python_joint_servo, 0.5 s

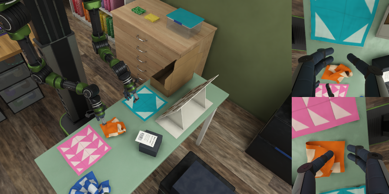R joints -24 -5 99 -24 -62 -142, 472 -92 55, -1 0 -100, -99 17 1, 32, tips 0 -25 145, 12 24 147, -12 24 146. L joints -16 -3 109 -17 -64 -158, 518 131 131, 9 1 -100, 99 9 9, 31, tips 0 25 146, 12 -24 147, -12 -23 147. Torso joints 723. Base. Camera 1191 -434 1204, -45 46 -77, 70 71 2
right.servo_j([-0.414, -0.080, 1.734, -0.412, -1.087, -2.473])
right.gripper.move(0.032)
right.move_thumb(0.000, -0.025, 0.145)
right.move_index(0.012, 0.024, 0.147)
right.move_middle(-0.012, 0.024, 0.146)
left.servo_j([-0.278, -0.045, 1.896, -0.288, -1.114, -2.750])
left.gripper.move(0.031)
left.move_thumb(0.000, 0.025, 0.146)
left.move_index(0.012, -0.024, 0.147)
left.move_middle(-0.012, -0.023, 0.147)
torso.move(0.723)
base.move(0.000, 0.000, 0.000)

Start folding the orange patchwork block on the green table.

right.servo_j([-0.425, -0.061, 1.607, -0.478, -1.021, -2.344])
right.move_thumb(0.000, -0.025, 0.146)
